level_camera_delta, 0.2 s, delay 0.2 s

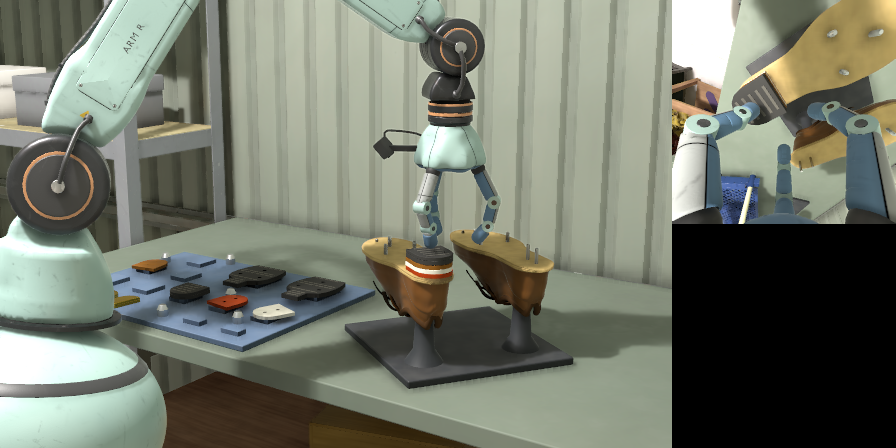R 150 319 1315, 0 100 1, 66 0 76, 63, tips 0 -40 147, 34 19 146, -34 20 147. Base. Camera 1295, 0 23 97, 100 1 0

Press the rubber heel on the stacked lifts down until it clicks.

R500514500500500500501t500500500i500500500m500500500
